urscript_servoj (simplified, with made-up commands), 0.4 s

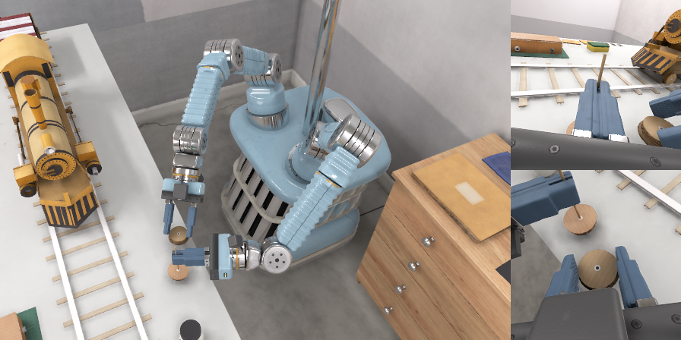R joints -44 58 3 58 -11 28 -7, 591 333 56, 44 63 -64, 82 -57 0, 44. L joints 49 22 16 101 95 54 39, 624 416 79, 91 -42 -2, -42 -91 0, 1. Torso joints 255. Camera 773 975 1016, -34 -57 -74, -88 47 5
right: servoj([-0.7628, 1.0180, 0.0571, 1.0195, -0.1969, 0.4942, -0.1267])
right: rq_move(135)
left: servoj([0.8525, 0.3788, 0.2794, 1.7609, 1.6651, 0.9498, 0.6825])
left: rq_move(251)
set_torso([0.255])

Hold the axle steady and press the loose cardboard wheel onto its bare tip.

right: servoj([-0.7748, 0.8996, 0.0692, 1.0012, -0.1896, 0.6349, -0.1297])
right: rq_move(148)
left: servoj([0.7926, 0.3082, 0.3228, 1.9364, 1.8272, 0.8854, 0.5239])
left: rq_move(255)
